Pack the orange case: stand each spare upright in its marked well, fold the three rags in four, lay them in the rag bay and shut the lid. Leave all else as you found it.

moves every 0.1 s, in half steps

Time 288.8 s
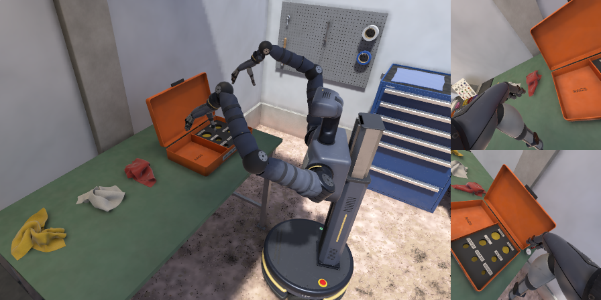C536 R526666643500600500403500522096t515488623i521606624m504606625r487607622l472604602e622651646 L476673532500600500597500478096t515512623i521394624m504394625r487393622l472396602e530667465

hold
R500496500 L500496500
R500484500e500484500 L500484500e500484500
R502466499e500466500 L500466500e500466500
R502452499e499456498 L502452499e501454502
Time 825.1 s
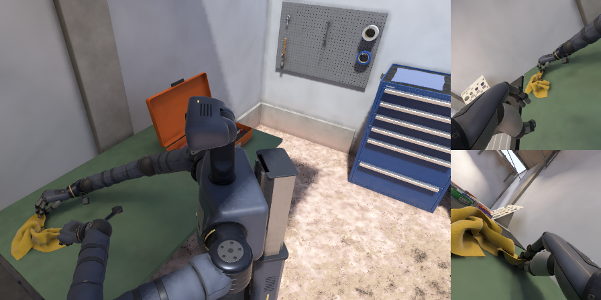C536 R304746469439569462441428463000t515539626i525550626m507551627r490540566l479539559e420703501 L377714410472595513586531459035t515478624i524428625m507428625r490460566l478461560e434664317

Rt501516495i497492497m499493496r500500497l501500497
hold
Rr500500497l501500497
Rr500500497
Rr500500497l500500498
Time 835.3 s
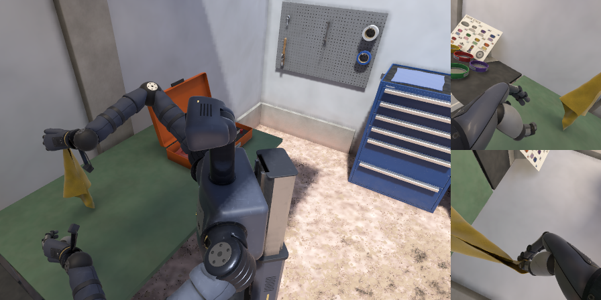C536 R349654478462534586408500460000t514540626i525549625m507551626r490543556l478542551e429625514 L362714417483547587599509514045t515483624i524423625m507423626r490460566l478461560e444700316

hold
hold
hold
hold
hold
hold
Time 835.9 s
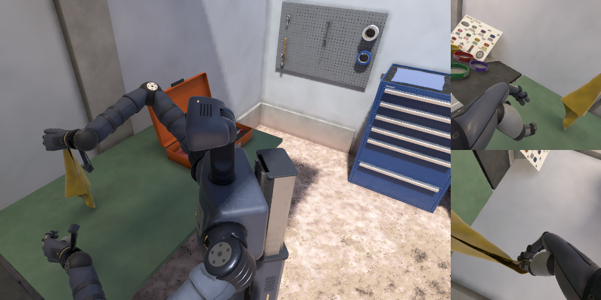C536 R349654478462534586408500460000t514540626i525549625m507551626r490543556l478542551e429625514 L362714417483547587599509514045t515483624i524423625m507423626r490460566l478461560e444700316

hold
hold
hold
hold
hold
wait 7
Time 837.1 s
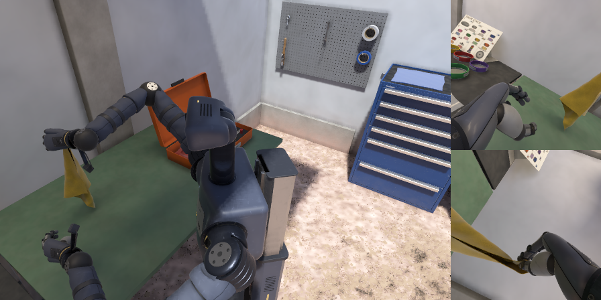C536 R349654478462534586408500460000t514540626i525549625m507551626r490543556l478542551e429625514 L362714417483547587599509514045t515483624i524423625m507423626r490460566l478461560e444700316

hold
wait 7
R502500499503500500500
R502500499507500502500
R503500498512500506500
R505500496519502508500
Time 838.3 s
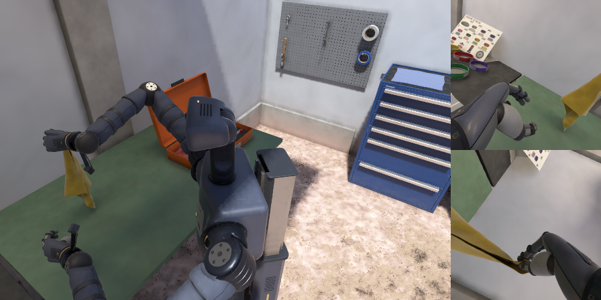C536 R349654478462528588408500460000t514540626i525549625m507551626r490543556l478542551e429624514 L362714417483547587599509514045t515483624i524423625m507423626r490460566l478461560e444700316

R506502495523502510500
R505502494526502510500e485504484
R505500496526502510500e483512488
R505500496522502509500
R503500498518502507500
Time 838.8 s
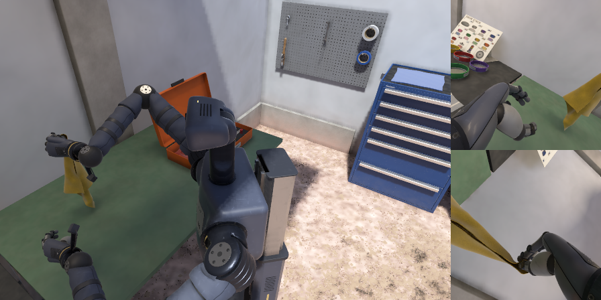C536 R350654477462505592408500462000t514540626i525549625m507551626r490543556l478542551e425625510 L362714418483547587599509514045t515483624i524423625m507423626r490460566l478461560e444700316

R503500498515502506500
R503500498511500504500
R502500499507500502500
R500500500504500502500
hold
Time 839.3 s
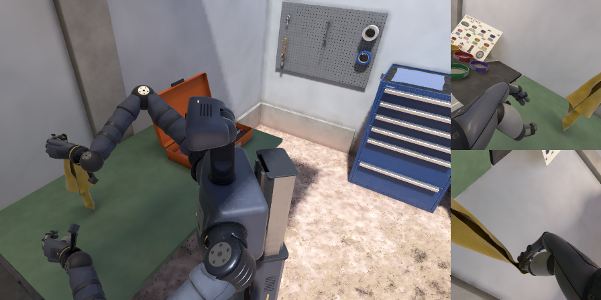C536 R351653476462497592407500462000t514540626i525549625m507551626r490543556l478542551e424625508 L362714417483547587599509514045t515483624i524423625m507423626r490460566l478461560e444700316

hold
hold
hold
hold
hold
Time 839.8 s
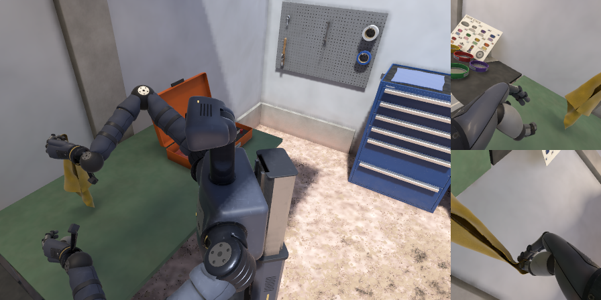C536 R351653476462497592407500462000t514540626i525549625m507551626r490543556l478542551e424625508 L362714417483547587599509514045t515483624i524423625m507423626r490460566l478461560e444700316

hold
hold
hold
hold
hold
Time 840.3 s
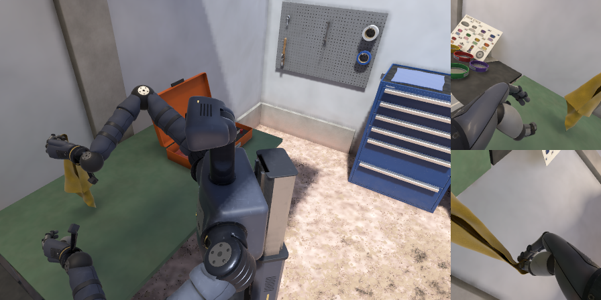C536 R351653476462497592407500462000t514540626i525549625m507551626r490543556l478542551e424625508 L362714417483547587599509514045t515483624i524423625m507423626r490460566l478461560e444700316

hold
hold
hold
hold
hold
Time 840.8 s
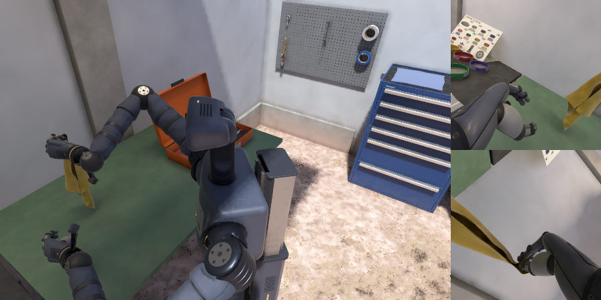C536 R351653476462497593407500462000t514540626i525549625m507551626r490543556l478542551e424625508 L362714417483547587599509514045t515483624i524423625m507423626r490460566l478461560e444700316

hold
hold
hold
R502500499
R499500496 L502500496 B500500499
R498500494 L501500494 B500500496
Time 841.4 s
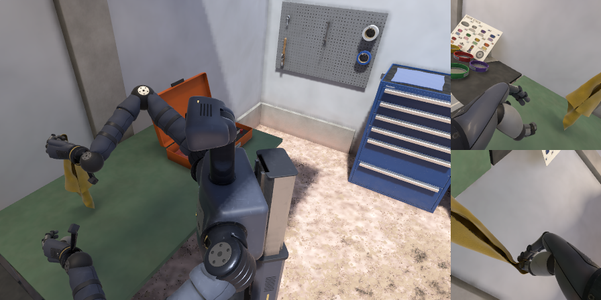C536 R351653476462497593407500462000t514540626i525549625m507551626r490543556l478542551e424625508 L362714417483547587599509514045t515483624i524423625m507423626r490460566l478461560e444700316

R498500494 L501500494500498500500 B500500494
R500500493500498500500 L500500493 B500500491
R497498490 L500500490500498500500 B500500489
R495498484500496500500 L501498484500498500500 B500500487
R493500478500496500500 L501498479500496500500 B500500486
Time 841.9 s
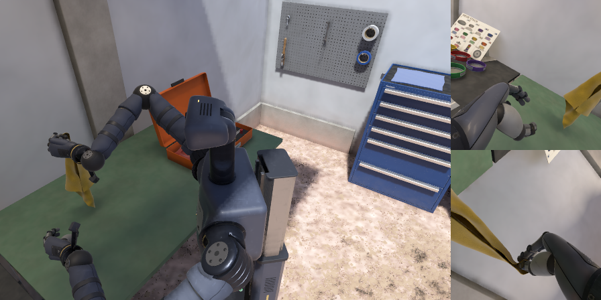C536 R352653479464497593407500464000t514540626i525549625m507551626r490543556l478542551e426625509 L363714420485547587599509512045t515483624i524423625m507423626r490460566l478461560e442700317

R491500472500494500500 L499500473500494500500 B500500485
R488498469500494500500 L501500472500494500500 B500500483
R487498467500494500500 L501500469500494500500 B500500481
R488500464500494500500 L500500467500494500500 B500500479
R485500461500492500500 L499500463500494500500 B500500478
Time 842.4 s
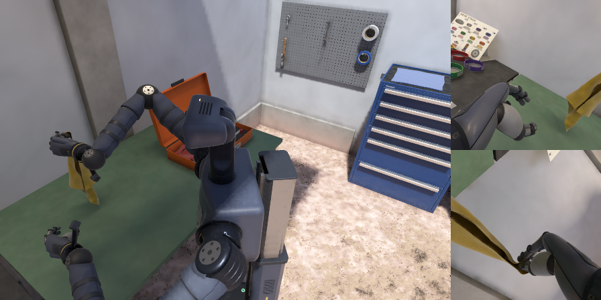C536 R353653481465497594406500465000t514540626i525549625m507551626r490543556l478542551e428625509 L362714422486547587599509511045t515483624i524423625m507423626r490460566l478461560e439702317

R484500457500492500500 L500500460500492500500e518498474 B500500478
R485500454500492500500 L501500456500490500500 B500500477
R482498451500490500500e484494467 L500500454500492500500 B500500476
R481498449500490500500e485494464 L499500453500492500500 B500500476
R481500449500490500500e483498465 L501498452500492500500 B500500476
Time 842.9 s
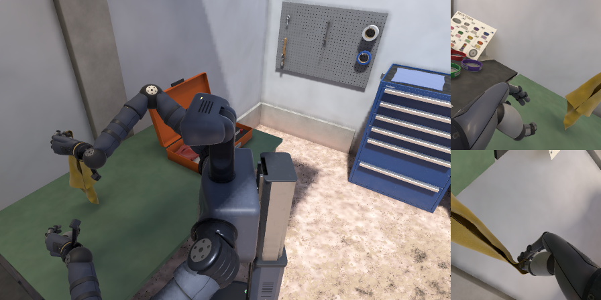C536 R353653482466497594406500466000t514540626i525549625m507551626r490543556l478542551e432624508 L362714423487547587599509510045t515483624i524423625m507423626r490460566l478461560e436702316

R483502448500490500500e482500466 L501500452500490500500 B500500476
R481500449500490500500 L501500452500490500500 B500500476
R481498449500490500500 L501502452500490500500 B500500476
R480498447501490502500 L501500452500490500500 B500500477
R481500449501490502500 L499500453500492500500 B500500478
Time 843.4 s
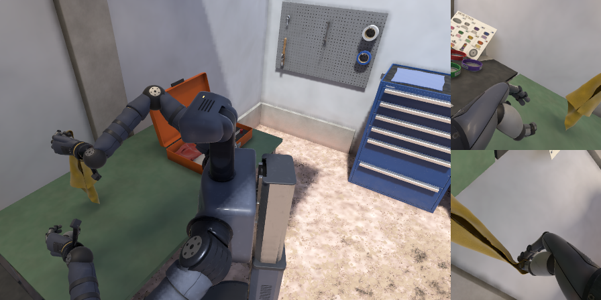C536 R353653483466497594406500466000t514540626i525549625m507551626r490543556l478542551e435625506 L363714423486547587599509511045t515483624i524423625m507423626r490460566l478461560e434703315

R481500449500490500500 L499500453500492500500 B500500479
R482498451500490500500e486498468 L500500454500492500500 B500500480
R485500454500490500500e487498467 L500498457500492500500 B500500481
R484500457500492500500 L500498457500492500500 B500500483
R485500458500492500500 L501500462500492500500e518492474 B500500484
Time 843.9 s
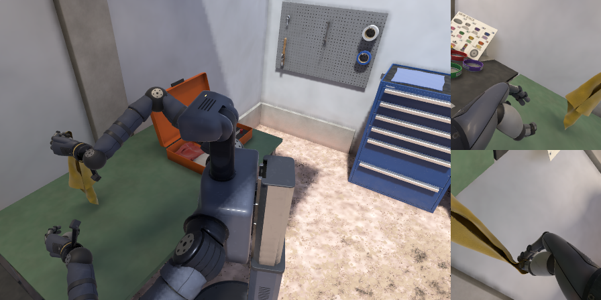C536 R353653481465497594406500465000t514540626i525549625m507551626r490543556l478542551e438625504 L363714422486547587599509511045t515483624i524423625m507423626r490460566l478461560e432702313

R485500461500492500500 L500500464500492500500 B500500486
R489500466500494500500 L501500469500494500500 B500500488
R490498470500494500500 L500500470500494500500 B500500490
R491498472500494500500 L499500476 B500500492
R490500477500496500500 L500500480500496500500 B500500495
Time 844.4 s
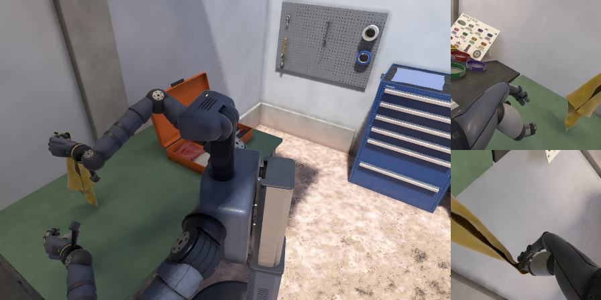C536 R352653479464497593407500464000t514540626i525549625m507551626r490543556l478542551e439626502 L362714420485547587599509513045t515483624i524423625m507423626r490460566l478461560e432700311

R494500482500496500500 L502500483 B500500497
R496500485 L501500484500498500500
R497500490 L499500488500498500500
R497500492 L501500494
R498500494500498500500 L500500497
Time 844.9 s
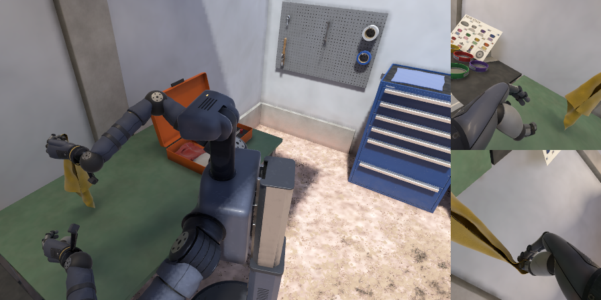C536 R351653476463497593407500463000t514540626i525549625m507551626r490543556l478542551e438627500 L362714417484547587599509514045t515483624i524423625m507423626r490460566l478461560e433700309

hold
hold
hold
hold
hold
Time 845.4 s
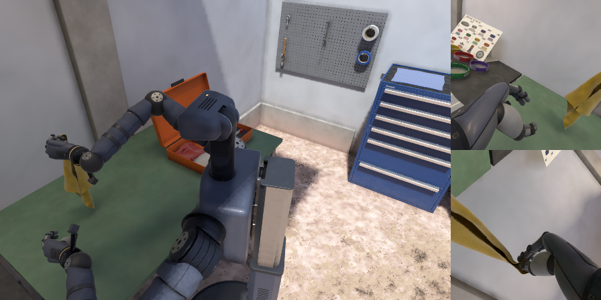C536 R351654476462497592408500462000t514540626i525549625m507551626r490543556l478542551e438627500 L362714417484547587599509514045t515483624i524423625m507423626r490460566l478461560e434700309

hold
hold
hold
hold
hold
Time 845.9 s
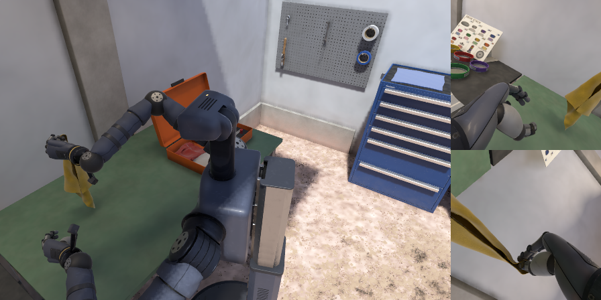C536 R351653476462497592408500462000t514540626i525549625m507551626r490543556l478542551e438627500 L362714417484547587599509514045t515483624i524423625m507423626r490460566l478461560e434700309

hold
L502500506501496502500t500495500i500505500m500505500
L504500515502492503500
L505500526502488506500t500495500i500505500m500505500
R500500500 L506498534503484510500t500499500i500501500m500501500
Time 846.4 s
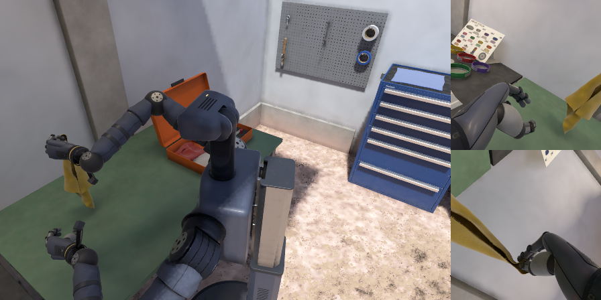C536 R351653476462497592408500462000t514540626i525549625m507551626r490543556l478542551e438627500 L363714420478546586598511519035t515478624i524428625m507428626r490460566l478461560e434705312

L507498545506478511500t500495499i499503499m500503499r500499499l500500499
L509498554508474514500t500498500i500502500m500502500r500499500l501500500
L511496560508470517500t500498500i500502500m500502500e508578592
L510498563508468517500i500500501r500500501
L509498564508468517500
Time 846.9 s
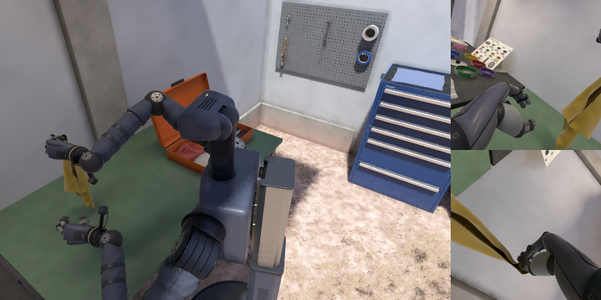C536 R350654476462497592408500462000t514540626i525549625m507551626r490543556l478542551e438627500 L364713435450535579586522545030t515475624i524431626m507431625r490459566l479461560e436724333

L508500567507470515500e515554615
L500496573505470516500e507536618
L491494577505472516500i500500499e501522623
L486494577503476513500e498508615
L485496569501478512500e497496601
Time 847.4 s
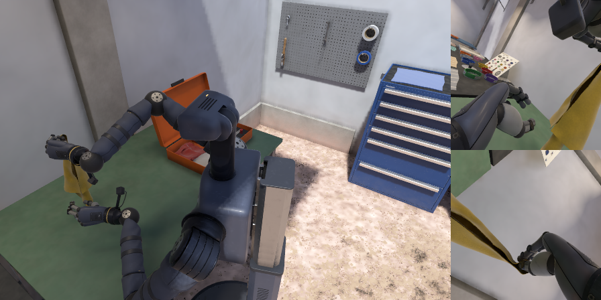C536 R350654476462497592408500462000t514540626i525549625m507551626r490543556l478542551e438627500 L361712454428524565569530566029t515475624i524431625m507431625r490460566l479461560e437733364

L488496557500482510500
L491496545499486508500
L493498530499492506500
L496498521500494503500
hold
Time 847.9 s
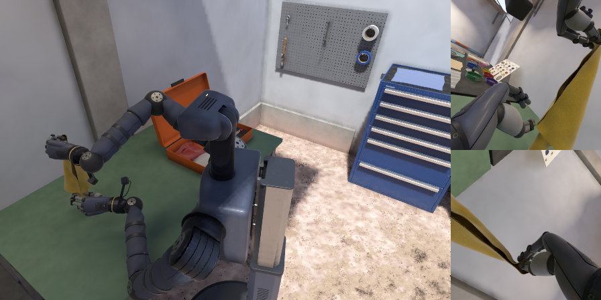C536 R350654476462497592408500462000t514540626i525549625m507551626r490543556l478542551e438627500 L359711464420520557560534572030t515475624i524431625m507431625r490460566l479461560e437730380

hold
hold
L495500506e491492505
L490500513500498500500e483486511
L487500515500496500500e481482517
L485502517500496500500e482480519
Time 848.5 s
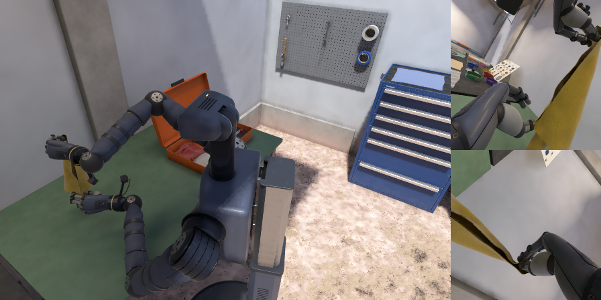C536 R350654476462497592408500462000t514540626i525549625m507551626r490543556l478542551e438627500 L357711466419520556559534573030t515475624i524431625m507431625r490460566l479461560e434728383

L483500518500496500500e482478519
L485500517500496500500e483478521
L485500517500496500500e486480521
L482500516500496500500e486478521
L481502515502496499500e486478521
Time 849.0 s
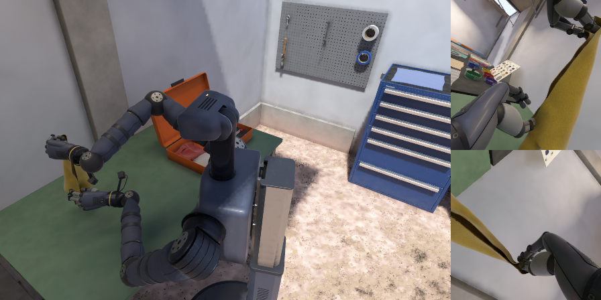C536 R350654476462497592408500462000t514540626i525549625m507551626r490543556l478542551e438627500 L353712470417519553556534575030t515475624i524431625m507431625r490460566l479461560e430722388

L480500513502496499500e486476521
L481500515499496498500e487476523
L483500513499496498500e488476524
L486500511500496500500e490480520
L488500507500496500500e491482515
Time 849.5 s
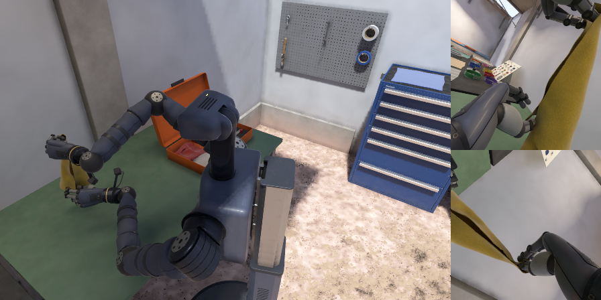C536 R350654476462497592408500462000t514540626i525549625m507551626r490543556l478542551e438627500 L348712473415519550553534578030t515475624i524431625m507431625r490460566l479461560e427716394

L494498505
hold
L500500500
hold
hold
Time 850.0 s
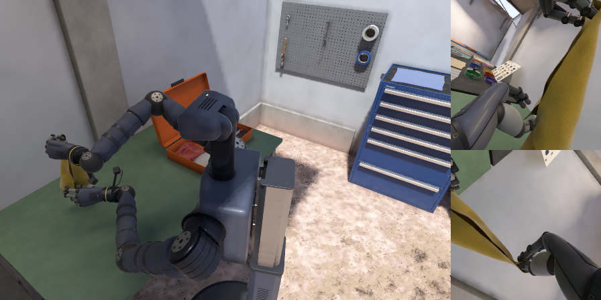C536 R350654476462497592408500462000t514540626i525549625m507551626r490543556l478542551e438627500 L347712474415520549553534578030t515475624i524431625m507431625r490460566l479461560e426714395

hold
hold
hold
hold
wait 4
L494498502
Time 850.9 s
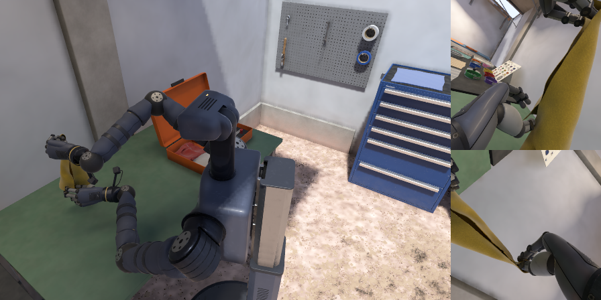C536 R350654476462497592408500462000t514540626i525549625m507551626r490543556l478542551e438627500 L347712474415520549553534578030t515475624i524431625m507431625r490460566l479461560e426714395

L488498504500498500500e490484507
L485498504e487478513
L484498505500496500500e490476513
L485496507e492478516
L485496507500498500500e493480513
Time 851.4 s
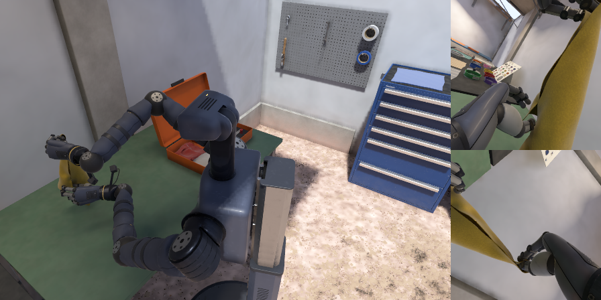C536 R350654476462497592408500462000t514540626i525549625m507551626r490543556l478542551e438627500 L343711475414519547551534579030t515475624i524431625m507431625r490460566l479461560e424709399

L485498504500498500500e494482512
L490498503e495484509
L494498502
hold
hold
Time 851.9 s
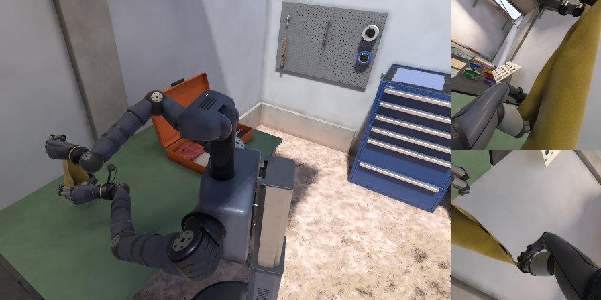C536 R350654476462497592408500462000t514540626i525549625m507551626r490543556l478542551e438627500 L340711476413519546550534580030t515475624i524431625m507431625r490460566l479461560e423706401

hold
hold
hold
hold
hold
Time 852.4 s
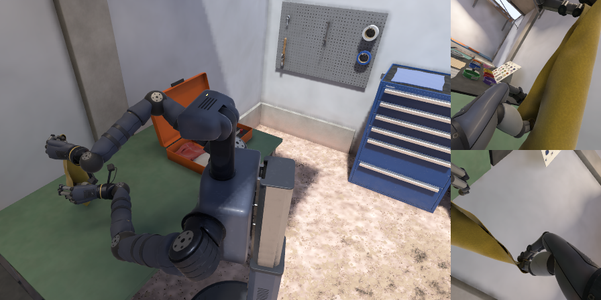C536 R350654476462497592408500462000t514540626i525549625m507551626r490543556l478542551e438627500 L340711476413519546550534580030t515475624i524431625m507431625r490460566l479461560e423706400

hold
hold
hold
hold
hold
L502500499m500501500
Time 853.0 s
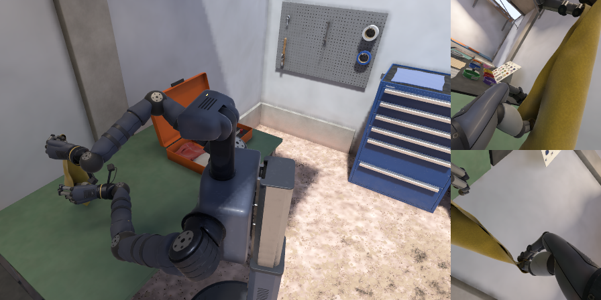C536 R350654476462497592408500462000t514540626i525549625m507551626r490543556l478542551e438627500 L340711476413519546550534580030t515475624i524431625m507431625r490460566l479461560e423706400

L504500499t500496500i500504500m500505500
L509502498e495498496
L512504496t500496500i500504500m500505500e490496493
L515504496t500496500i500504500m500505500e493498490
L515504496i500504500m500505500e495500494
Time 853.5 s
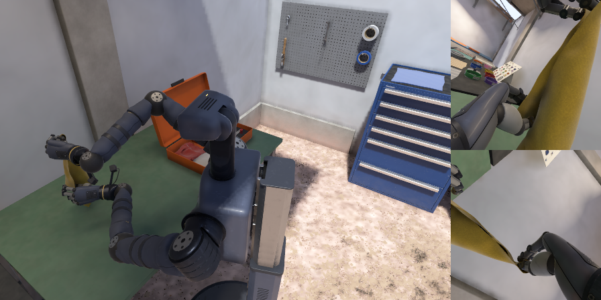C536 R350653476462497592408500462000t514540626i525549625m507551626r490543556l478542551e438627500 L343712475413519546550534580017t515470624i524436625m506439625r490460566l479461560e421706399

L512506496t500497500i500504500m500505500e495498494
L510504497t500496500i500504500m500505500e494496495
L509502498t500496500i500504500m500505500e494496495
Lt500496500i500504500m500505500e496496498
Lt500496500i500504500m500505500
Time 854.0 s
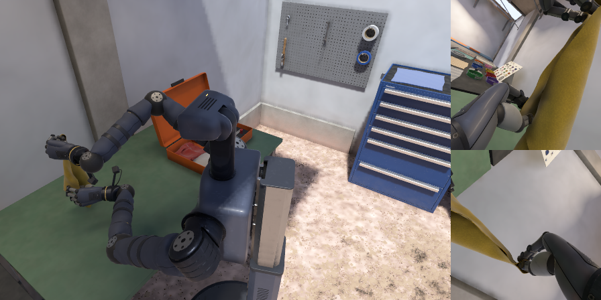C536 R350654476462497592408500462000t514540626i525549625m507551626r490543556l478542551e438627500 L345713475413519546550534580006t515465624i524442625m507446626r490460566l479461560e420705397

Lt500496500i500504500m500506500
L500500500t500496500i500505500m500506500
Lt500495500i500505500
Lt500493500i500506500
Lt500497499i500506499
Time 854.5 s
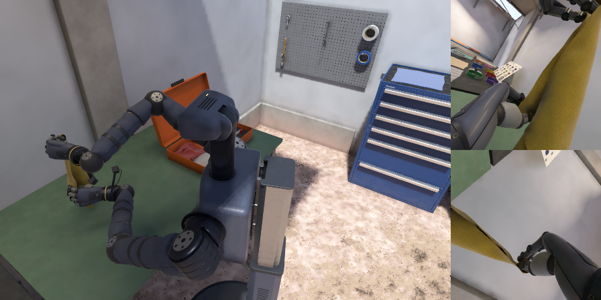C536 R350654476462497592408500462000t514540626i525549625m507551626r490543556l478542551e438627500 L345713475413519546550534580000t515463626i525447626m507450627r490460566l479461560e420705397

Lt500493498i499503499m499505498
Lt500488496i498505498m499507496r500500498l500500499
Lt501482495i498505498m499508496r500500497l500500497
Lr500500497
Lr500500497l501500497
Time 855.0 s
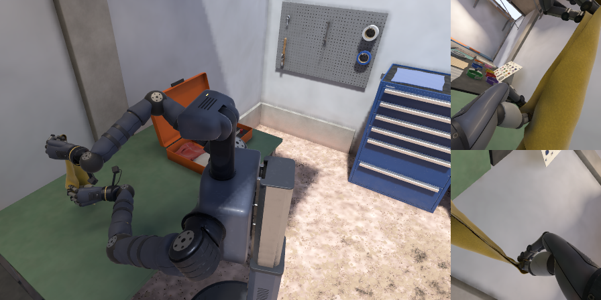C536 R350654476462497592408500462000t514540626i525549625m507551626r490543556l478542551e438627500 L345713475413519546550534580000t515464626i524451625m508450627r490460563l479460557e420705397

Li499504498r500500497
Lr500500497l500500498
Lr500500497l500500498
Ll500500498
Lr500499497l500499498
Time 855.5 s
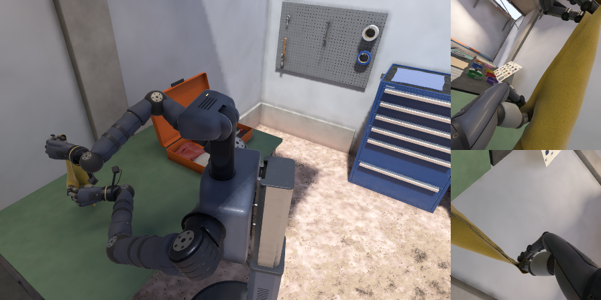C536 R350654476462497592408500462000t514540626i525549625m507551626r490543556l478542551e438627500 L345713475413519546550534580000t515464626i524451625m508450627r490460559l479460553e420705397

Ll500499498
hold
Lr500499499l500499499
Ll500499499
Lr499499499
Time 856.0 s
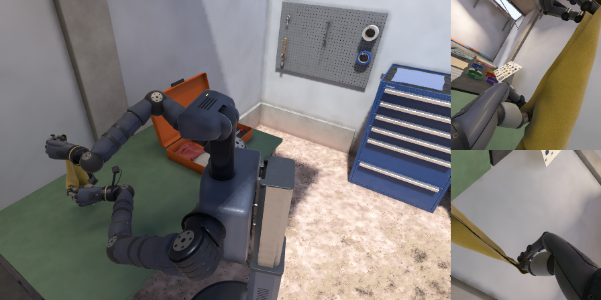C536 R350654476462497592408500462000t514540626i525549625m507551626r490543556l478542551e438627500 L345713475413519546550534580000t515464626i524451625m508450627r490458557l478458551e420705397

Lr499499499
Lr500499499
hold
hold
hold
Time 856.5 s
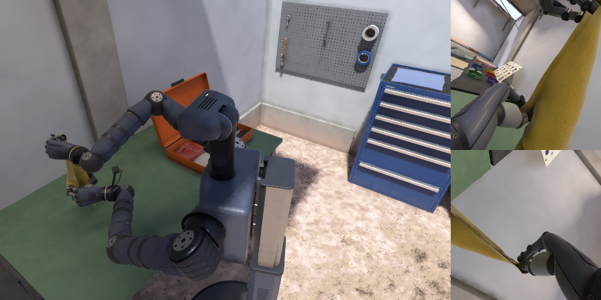C536 R350654476462497592408500462000t514540626i525549625m507551626r490543556l478542551e438627500 L345713475413519546550534580000t515464626i524451625m508450627r490457556l478458551e420705397

hold
hold
R500500500497500500500 L502498499
R500498503493500498500 L505498496499500498500
R498498507488500497500 L507496492496502498500
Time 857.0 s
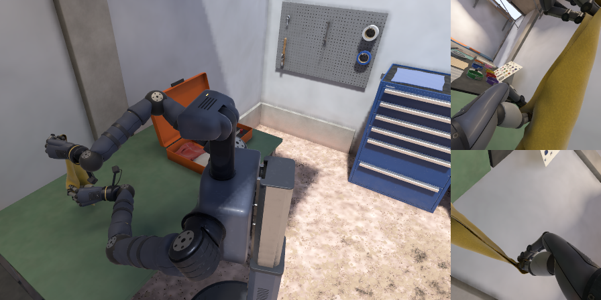C536 R350654476462500592408500462000t514540626i525549625m507551626r490543556l478542551e438627500 L346712474414520546550534579000t515464626i524451625m508450627r490457556l478458551e420705397

R495498509484500495500 L508496491495504496500
R493498510477500493500 L511494489496504495500
R493496513474498492500 L513494487496504495500
R491496515471498492500 L515492486495506494500e485498471
R492496516470500493500 L515492486495506494500e483492468
